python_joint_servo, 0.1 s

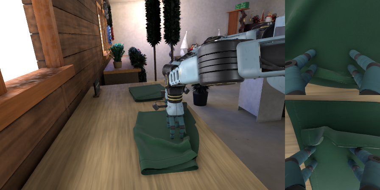R joints 80 53 -100 97 81 -73 -57, 478 -248 21, 0 0 -100, -22 97 0, 70, tips 18 -43 131, 19 43 131, -19 43 131, -19 -43 131. L joints 86 -1 -109 72 -89 71 -4, 455 -64 22, 1 0 -100, 22 -98 0, 70, tips 19 43 131, 19 -43 131, -19 -43 131, -19 43 131. Torso joints 684. Base. Camera 427 625 412, 21 -93 -31, -98 -20 -6
right.servo_j([1.397, 0.921, -1.742, 1.697, 1.421, -1.273, -0.988])
right.gripper.move(0.070)
right.move_thumb(0.018, -0.043, 0.131)
right.move_index(0.019, 0.043, 0.131)
right.move_middle(-0.019, 0.043, 0.131)
right.move_ring(-0.019, -0.043, 0.131)
left.servo_j([1.493, -0.015, -1.895, 1.260, -1.558, 1.235, -0.062])
left.gripper.move(0.070)
left.move_thumb(0.019, 0.043, 0.131)
left.move_index(0.019, -0.043, 0.131)
left.move_middle(-0.019, -0.043, 0.131)
left.move_ring(-0.019, 0.043, 0.131)
torso.move(0.684)
base.move(0.000, 0.000, 0.000)

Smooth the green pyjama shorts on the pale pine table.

right.servo_j([1.396, 0.943, -1.743, 1.725, 1.418, -1.275, -0.982])
left.servo_j([1.496, -0.010, -1.896, 1.288, -1.561, 1.236, -0.039])
left.gripper.move(0.071)
